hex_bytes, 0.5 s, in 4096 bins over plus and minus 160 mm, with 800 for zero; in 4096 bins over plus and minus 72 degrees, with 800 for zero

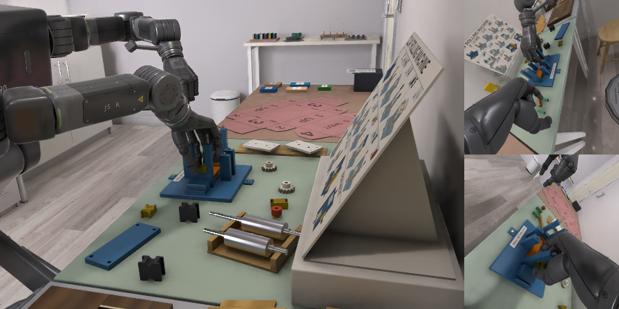R -91 339 877, 20 98 0, 27 -5 96, 25, tips 15 27 124, 21 68 126, 4 67 125, -12 69 122, -28 70 109. L -157 283 1133, 0 100 0, -41 1 91, 27, tips 15 -18 124, 15 -76 125, 7 -44 74, -10 -40 66, -21 -39 59. Base. Camera 402, -2 34 94, 100 5 0

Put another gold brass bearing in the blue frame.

7E5810745800800800B8D8008008008008008007FD80C80080080E800801813800800800800800800800B96800800800800800800800800800800800800800800800800800800
